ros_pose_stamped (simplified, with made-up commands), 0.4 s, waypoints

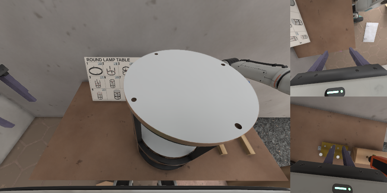R 647 -384 703, 27 0 -96, 2 -100 1, 29. L 348 420 931, 0 0 -100, -100 4 0, 90. Base. Head 0 50. Camera 147 0 1243, 64 0 -77, 0 -100 0
right_pose: {position: {x: 0.6474, y: -0.3844, z: 0.7027}, orientation: {x: 0.990, y: 0.012, z: 0.137, w: 0.001}}
right_gripper: {position: 0.0288}
left_pose: {position: {x: 0.3476, y: 0.4204, z: 0.9315}, orientation: {x: 0.691, y: -0.722, z: -0.002, w: 0.000}}
left_gripper: {position: 0.0898}
base: {forward: 0.0000, left: 0.0000, turn_left: 0.000}
head: {pan: -0.001, tilt: 0.872}

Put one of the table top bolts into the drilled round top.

right_pose: {position: {x: 0.6470, y: -0.3840, z: 0.6684}, orientation: {x: 0.990, y: 0.009, z: 0.138, w: 0.000}}
right_gripper: {position: 0.0199}
left_pose: {position: {x: 0.3475, y: 0.4204, z: 0.9314}, orientation: {x: 0.691, y: -0.722, z: -0.002, w: 0.001}}
base: {forward: -0.0001, left: 0.0000, turn_left: 0.000}
